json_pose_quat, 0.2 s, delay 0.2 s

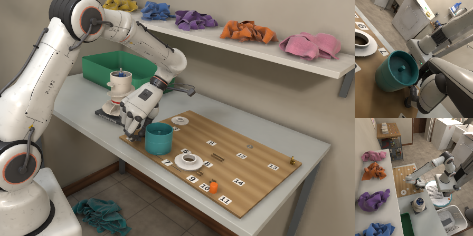R 473 152 19, -10 18 -98, -93 -36 3, 0, tips 24 51 155, 26 80 157, 9 61 96, -14 57 87, -30 58 78. Base. Camera 19 -666 572, 54 71 -44, 82 -57 8
{"arm": {"position": [0.473, 0.152, 0.019], "rotation": [0.044, -0.820, 0.563, 0.093], "gripper": 0.000, "thumb": [0.024, 0.051, 0.155], "index": [0.026, 0.080, 0.157], "middle": [0.009, 0.061, 0.096], "ring": [-0.014, 0.057, 0.087], "little": [-0.030, 0.058, 0.078]}, "base": [0.000, 0.000, 0.000]}

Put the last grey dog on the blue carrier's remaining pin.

{"arm": {"position": [0.473, 0.152, 0.023], "thumb": [0.025, 0.056, 0.152], "index": [0.027, 0.076, 0.155], "middle": [0.009, 0.062, 0.091], "ring": [-0.014, 0.058, 0.082], "little": [-0.030, 0.059, 0.073]}}
